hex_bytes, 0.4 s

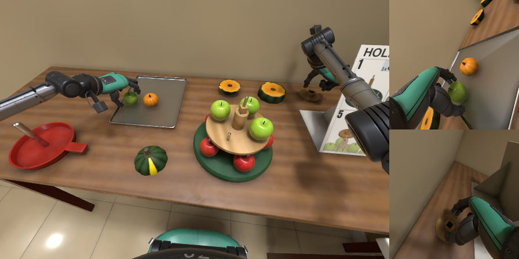R 487 377 524, 10 96 24, 97 -4 -24, 50, tips 15 14 125, 23 79 125, 7 79 125, -10 40 66, -21 39 59. L -262 390 474, -1 93 37, -66 27 -70, 64, tips 15 -7 125, 24 -87 126, 6 -85 126, -10 -40 66, -22 -39 60. Base. Head 4 44. Camera 431, -1 78 62, 100 1 0

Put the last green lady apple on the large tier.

8008008008008008007978008008008008008008008008008008008008008008008058068198008008007488027BE8007F98358007FF82B7FA8008008008057F97F3800800800800800
